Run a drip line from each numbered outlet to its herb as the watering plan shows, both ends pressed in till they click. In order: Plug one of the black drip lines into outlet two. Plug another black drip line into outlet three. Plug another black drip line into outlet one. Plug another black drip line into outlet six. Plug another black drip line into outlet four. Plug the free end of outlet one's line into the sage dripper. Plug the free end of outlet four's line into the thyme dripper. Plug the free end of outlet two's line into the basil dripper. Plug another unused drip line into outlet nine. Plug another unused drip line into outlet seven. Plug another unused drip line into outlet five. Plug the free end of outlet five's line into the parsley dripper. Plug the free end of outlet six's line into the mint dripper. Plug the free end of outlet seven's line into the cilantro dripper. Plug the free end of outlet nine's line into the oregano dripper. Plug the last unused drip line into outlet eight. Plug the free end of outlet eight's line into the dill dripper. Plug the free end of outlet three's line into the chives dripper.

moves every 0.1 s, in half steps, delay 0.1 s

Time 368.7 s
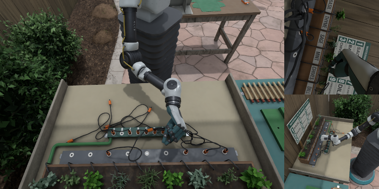C556 R518645293439539431569483430000t514541624i517551626m507544571r490540563l479539556e480637404

R490508527507510495500t501486500i498517500m500500503l500499503
R488512536511514494500t501488500i498517500r500500502l500500502
R485516544514518493500l500500502
R482518547516520491500i500504499r500500501
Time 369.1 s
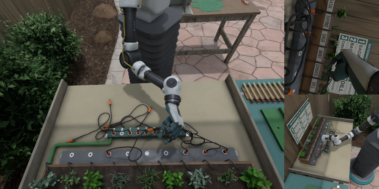C556 R516648298437544436565485425010t515528624i515564626m507544573r490540565l479539559e479638406

R477524548521524488500
R480524545523526487500
R481526541523526489500
R483524533521524490500
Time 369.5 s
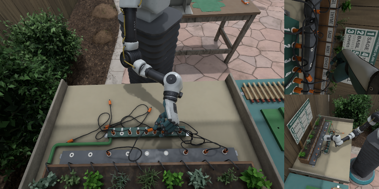C556 R512653308432557454551491415015t515526624i515568625m507544574r490540566l478539560e480639409

R484524527519522490500
R485522521514518493500
R488520516507510495500
R492516510
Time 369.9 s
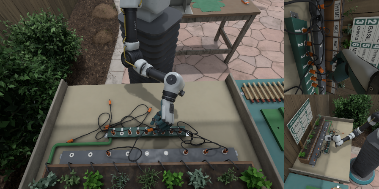C556 R508659314431566472538500407015t515525624i515568625m507544574r490540566l478539560e481639409

R494510507
R495504503
hold
R500498502
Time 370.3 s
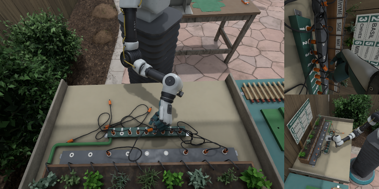C556 R506662315431567473536500407015t515525624i515568625m507544574r490540566l478539560e480640410

R502498502
hold
hold
R500502502
R500510502500498500500
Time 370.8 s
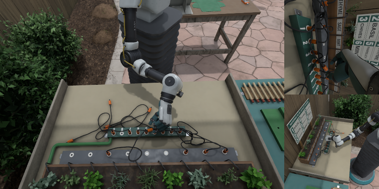C556 R506662315431567473536500407015t515525624i515568625m507544574r490540566l478539560e479640410

R498518502500498502500
R498524502500498502500t500501500i500499500
R498522502500498502500t500504500i500495500
R500516502
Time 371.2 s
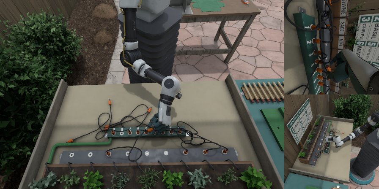C556 R506667315431567473537501407014t515526624i515567625m507544574r490540566l478539560e479640411

R502508502t500504500i500495500
R502502502t500504500i501495500
Ri501495500
Rt500503500i501495500
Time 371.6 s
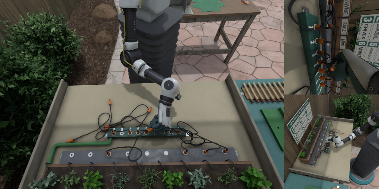C556 R506669315431566472538501407006t515531624i516561626m507544574r490540566l478539560e479641411

Rt500504500i500495500
Rt500503499i500496499l501500499
Rt501507498i501493497m500500497r500500497l501500497
Rt500508497i501492496
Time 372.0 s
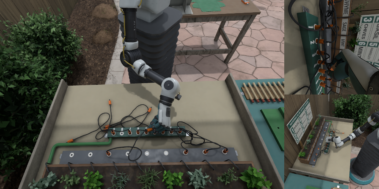C556 R506669315431566472538501407004t515532624i516558626m507544574r490540566l479539559e479641411

Rt500510497i501491497m500500497r500500497l501500497
R503494503t501511497i502489497m500500497r500500497l500500497
R512488502497504505500t501515496i502486496m500500497r500500497
R522478503493508513500t502515496i503485495m500500497r500500497l500500498
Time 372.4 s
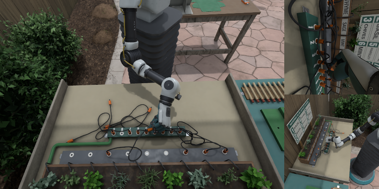C556 R506668315430566472538501407003t515533624i516558625m507544569r490540562l479539555e479641411

R527472500492510519500m500500497r500500497l500501498
R525470497491508523500m500500497l501501498
R521470496493506525500
R519470496493504523500i501485494m500500497r500501498l500501498
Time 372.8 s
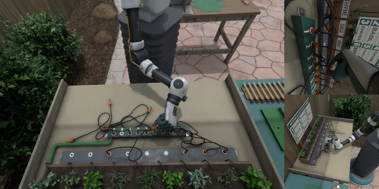C556 R510663315421555473532500405002t515533624i517558626m507544566r491540559l479540553e489641411

R514472491492498519500
R509474488492492517500
R505476487493488515500m500501499r499501499l500501499
R505474485493488513500
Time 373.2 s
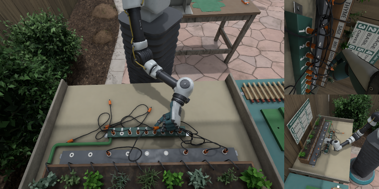C556 R513658312415542469534500406002t515533624i516557626m507544563r491541557l479541551e495640410

R505476485495486513500
R507476485495486513500t503515495r500502500
R507476487495486513500
R505476485493486513500
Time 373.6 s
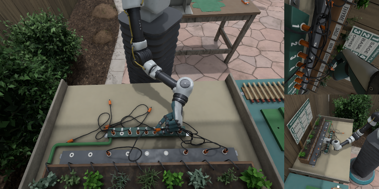C556 R514653308415533460543500410003t515533624i516557626m507545563r490542556l478542551e494640409

R505478485494484511500
R506482483494482507500
R506482483495480505500
R504482482495480505500
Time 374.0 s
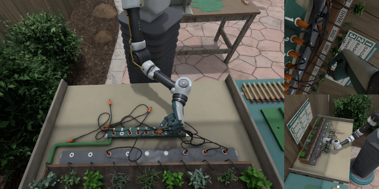C556 R515650304418526449553500415003t516533624i516557625m507545563r490543556l478542551e492640409

R506480483497480505500
R506482483497480505500
R506480483495480505500
R504482482495482505500
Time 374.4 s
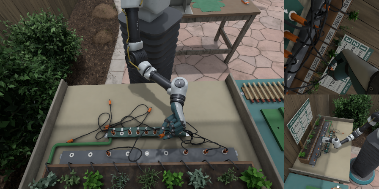C556 R517646300425522437564500423003t516533624i516557625m507545563r490543556l478542551e487639408

R500482482497484503500
R496482481500488500500
R494482480502488498500
R494482480502490498500
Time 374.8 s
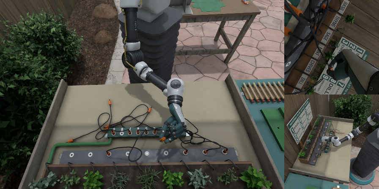C556 R517643295431520430571500430003t516533624i516557625m507545563r490543556l478542551e482638406

R494482482502490498500
R496482483500490498500t500515495r500500499
hold
R498494498
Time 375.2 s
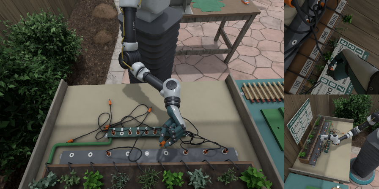C556 R516641291437521426576500435003t516533624i516557625m507545563r490543556l478542551e479636403

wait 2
R502496502
R505504507
R508510512500500498500
R508512512502502490500
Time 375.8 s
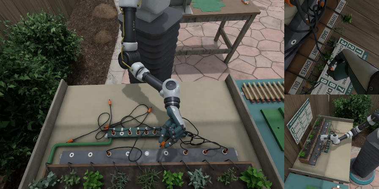C556 R516641291437521425576500435003t515533624i516557625m507545563r490543556l478542551e478636403

R506508509502506480500
R505504507502508472500
R503502505501510467500
R502500502500510463500
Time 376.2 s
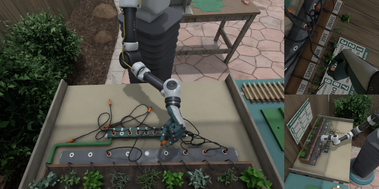C556 R518644293438530428574492433003t515533624i516557625m507545563r490543556l478542551e479637404

R502500502501512457500
R499500504502514453500
R499500504502514453500
R500500502501514455500
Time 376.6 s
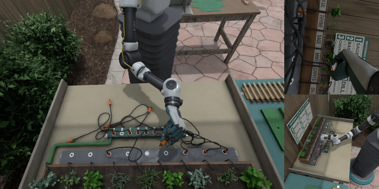C556 R518646293443548433563473427003t514533624i516557625m507545563r490543556l478542551e479636403

R500500502501514455500
R500500502502514453500t503515495
R499500504502514453500
R499500504502516453500
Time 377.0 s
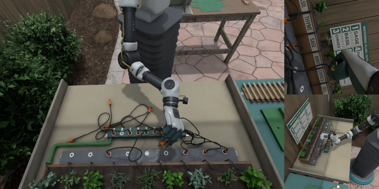C556 R518647293456566439544457421003t514533624i516557625m507545563r490543556l478542551e478636402

R498500502501516455500
R498500502501516455500
R498500502501516455500
R499502504502516453500
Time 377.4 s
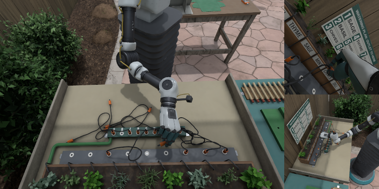C556 R518648294473578444519447417003t514533624i516557625m507545563r490543556l478542551e475635402

R497502503501516455500
R498500502501516455500
R500500502502516453500
R500502502504516454500
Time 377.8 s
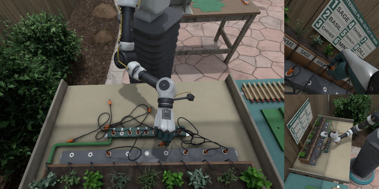C556 R518650294493585447493447416003t514533624i516557625m507545563r490543556l478542551e473634401

R497504503503516456500
R498504502503518456500
R500504502503518456500
R500504502504516454500
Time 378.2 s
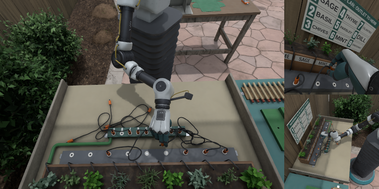C556 R519651294514585449467455417003t514533624i516557625m507545563r490543556l478542551e469634401

R499506504504516454500
R499506504505518456500t504515495i502487495
R500508502505518456500
R500510502505518456500
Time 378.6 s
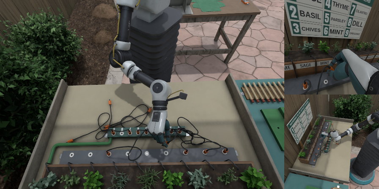C556 R519653294534579449446472421003t514533624i516557625m507545563r490543556l478542551e467633401

R500516502505518456500
R502526500505516458500
R503536497505514466500
R504544493502508480500t504516495
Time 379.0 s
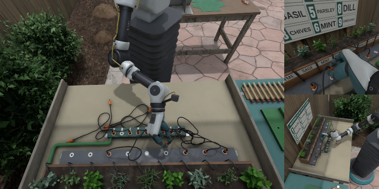C556 R520656294550568446431493428003t514533624i516557625m507545563r490543556l478542551e465633402

R502546490501502494500
R502544492
R501536496
R500526500
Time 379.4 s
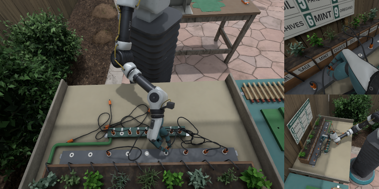C556 R520666292554564446429501430003t515533624i516557625m507545563r490543556l478542551e469635403

R500516502
R499508504
hold
hold
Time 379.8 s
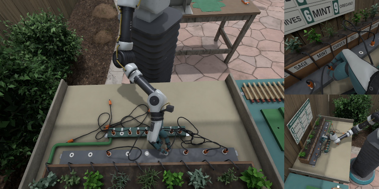C556 R520670292554564446429500430003t515533624i516557625m507545563r490543556l478542551e471635404

hold
R502498498497500497500
R503500497493500494500
R501502494491500494500
R501502496493500494500
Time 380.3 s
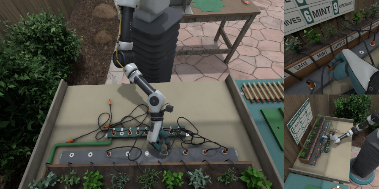C556 R520671291555562444429500430003t515533624i516557625m507545563r490543556l478542551e471636404

R500504498
R502504500498500498500
R502506502
R502506502
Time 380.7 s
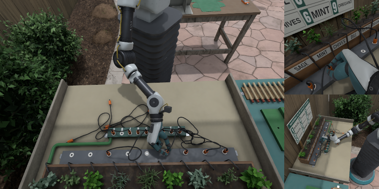C556 R521672290557559442429500430003t515533624i516557625m507545563r490543556l478542551e471636404

R502506502
R500508502
R500510502
R500512502
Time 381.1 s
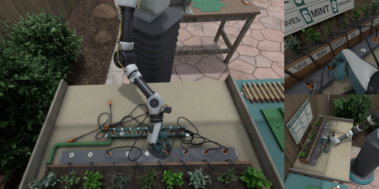C556 R521673290557559442429500430003t516533624i516557625m507545563r490543556l478542551e472636404

R500512502
R500512502
hold
R502506502
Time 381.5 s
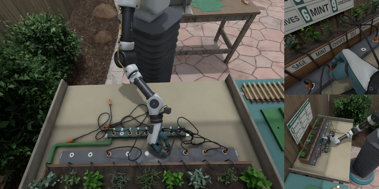C556 R521675290557558442429500430003t518533624i516557625m507545563r490543556l478542551e472636404

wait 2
R501508504t501523491i504480491
R499510504t501527488i505475488
R499514506t501528488i505474488
R499516506
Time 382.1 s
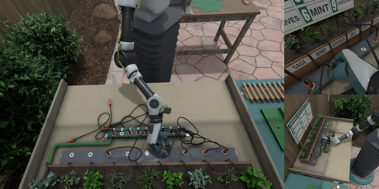C556 R521675290557558442429500430002t518534624i516557625m507545563r490543556l478542551e473636404

R499518506t500527489
R499520506
R499522506
R499524506
